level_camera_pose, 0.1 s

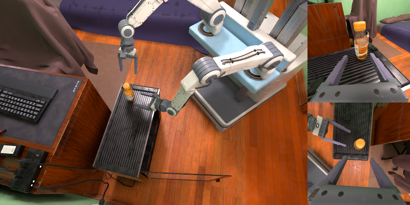R -193 810 613, -13 96 -23, -97 -7 24, 72. L -151 959 508, -83 33 44, 47 0 88, 71. Camera 1568, -6 89 45, 100 6 0
R452703403487596477403493524072 L462740377417533544547500588071

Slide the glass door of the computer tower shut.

R456699411479592467408493538072 L474741366417537541544499590066
